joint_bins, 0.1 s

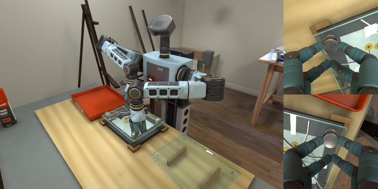R joints 126 18 -107 119 -62 71 76, 321 -4 83, 1 0 -100, -97 -25 -1, 22, tips 19 -19 131, 19 19 131, -19 7 127, -19 -4 127. L joints 113 51 -108 103 -76 88 -61, 474 220 83, 0 0 -100, -35 -94 0, 22, tips 19 19 130, 19 -19 131, -19 -6 127, -19 5 127. Torso joints 723. Base. Camera 871 707 613, -58 -67 -47, -74 67 -2

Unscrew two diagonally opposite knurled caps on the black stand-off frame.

123 130 133 131 124 133 89 16 128 128 128 128 128 128 128 128 128 128 128 128 131 125 124 127 130 126 173 16 128 128 128 128 128 128 128 128 128 128 128 128 128 128 128 128
